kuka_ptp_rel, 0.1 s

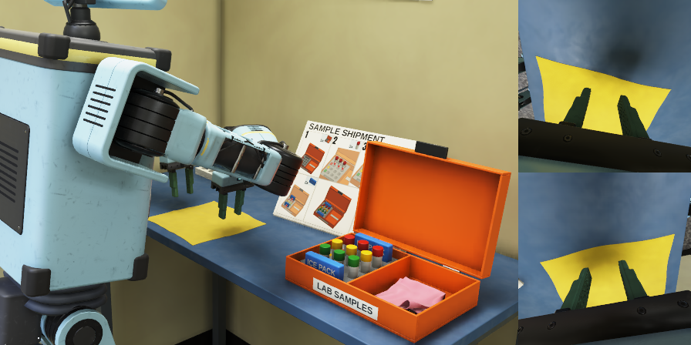R joints 74 5 -81 77 67 -83 -19, 446 59 63, 0 14 -99, -100 1 0, 42. L joints 76 54 -83 98 81 -75 -47, 447 284 64, -1 -13 -99, 100 0 -1, 42. Torso joints 511. Base. Camera -538 -1158 636, 64 72 -28, 75 -66 2

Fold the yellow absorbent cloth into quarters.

R: PTP_REL {A1 -0.47, A2 -0.18, A3 -0.24, A4 -0.63, A5 -0.37, A6 0.55, A7 -0.33}
L: PTP_REL {A1 -0.57, A2 -0.21, A3 -0.14, A4 -0.52, A5 -0.36, A6 0.60, A7 -0.27}
